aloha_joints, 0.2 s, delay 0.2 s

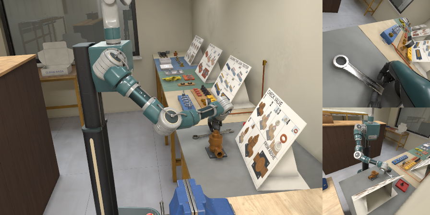R joints 46 15 -56 71 78 -75 -75, 520 64 2, 7 4 -100, -36 93 1, 18, tips 17 23 106, 17 70 107, 7 43 74, -10 40 66, -22 40 59. Torso joints 752. Base. Camera 434 -1358 684, -12 93 -34, 99 11 -6
[0.797, 0.261, -0.972, 1.231, 1.363, -1.301, -1.315, 0.19, 0.017, 0.023, 0.106, 0.017, 0.070, 0.107, 0.007, 0.043, 0.074, -0.010, 0.040, 0.066, -0.022, 0.040, 0.059, 0.752, 0.000, 0.000, 0.000]

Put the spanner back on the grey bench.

[0.831, 0.283, -0.954, 1.313, 1.374, -1.354, -1.240, 0.19, 0.016, 0.024, 0.106, 0.017, 0.071, 0.107, 0.007, 0.043, 0.073, -0.010, 0.040, 0.065, -0.021, 0.039, 0.060, 0.752, 0.000, 0.000, 0.000]
